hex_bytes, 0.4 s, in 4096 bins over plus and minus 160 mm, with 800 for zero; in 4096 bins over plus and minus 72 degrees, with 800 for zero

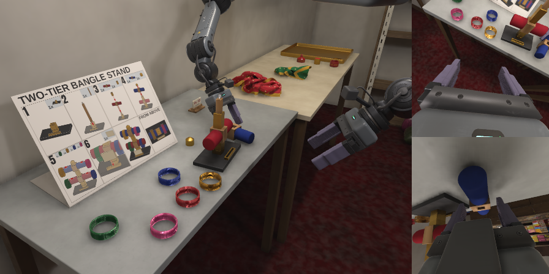R 97 485 1004, 44 81 -38, 65 0 76, 72. L 263 370 625, -71 69 13, 19 2 98, 88. Base. Camera 532, 0 47 88, 100 -1 0

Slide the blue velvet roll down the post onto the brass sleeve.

86A80389E8008008003CF800800800800800800105800800800
